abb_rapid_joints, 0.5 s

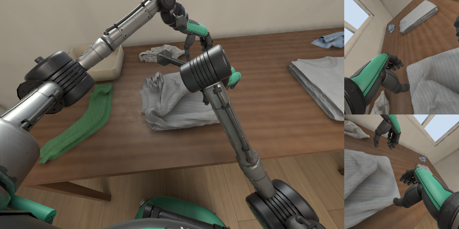R joints 37 -5 -44 117 -28 -115 47, 475 -7 934, 16 -6 -99, 93 -33 17, 57, tips 15 11 124, 21 83 125, 4 83 125, -12 84 121, -28 85 109. L joints 80 25 -56 66 81 -66 -27, 664 69 936, 6 -7 -100, -54 84 -9, 57, tips 15 -10 124, 21 -83 125, 4 -83 125, -13 -83 122, -27 -86 109. Torso joints 211. Base. Head 15 45. Camera 147 21 1250, 56 18 -81, 26 -97 -4
T_ROB_R: MoveAbsJ [37.5,-4.7,-43.9,116.9,-28.3,-115.0,46.6], vmax, fine, tool0;
T_ROB_R: g_MoveTo 57.1;
T_ROB_R: Set_thumb [15.2,10.6,124.4];
T_ROB_R: Set_index [21.1,82.7,125.2];
T_ROB_R: Set_middle [4.1,82.7,124.8];
T_ROB_R: Set_ring [-12.4,83.5,121.4];
T_ROB_R: Set_little [-27.6,85.1,109.1];
T_ROB_L: MoveAbsJ [80.3,25.4,-56.3,65.6,81.2,-65.8,-27.3], vmax, fine, tool0;
T_ROB_L: g_MoveTo 57.5;
T_ROB_L: Set_thumb [15.0,-10.5,124.1];
T_ROB_L: Set_index [21.1,-83.0,125.4];
T_ROB_L: Set_middle [4.2,-82.9,125.4];
T_ROB_L: Set_ring [-12.7,-83.3,121.9];
T_ROB_L: Set_little [-27.5,-85.6,109.3];
Set_torso [211.4];
Set_base [0.0,0.0,0.0];
Set_head [15.0,44.9];

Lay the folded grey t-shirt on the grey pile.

T_ROB_R: MoveAbsJ [37.6,-6.2,-43.8,119.0,-31.4,-115.8,44.4], vmax, fine, tool0;
T_ROB_R: g_MoveTo 57.2;
T_ROB_R: Set_thumb [15.3,11.1,124.4];
T_ROB_R: Set_index [21.1,83.4,125.2];
T_ROB_R: Set_middle [4.2,82.8,124.8];
T_ROB_R: Set_ring [-12.3,83.8,121.4];
T_ROB_R: Set_little [-27.2,84.2,109.1];
T_ROB_L: MoveAbsJ [72.7,19.5,-37.6,69.6,66.1,-76.0,-27.9], vmax, fine, tool0;
T_ROB_L: g_MoveTo 57.0;
T_ROB_L: Set_index [21.1,-83.2,125.4];
T_ROB_L: Set_middle [4.3,-83.0,125.4];
T_ROB_L: Set_ring [-12.6,-83.5,121.9];
T_ROB_L: Set_little [-27.4,-85.3,109.3];
Set_torso [185.1];
Set_base [0.1,-0.1,0.0];
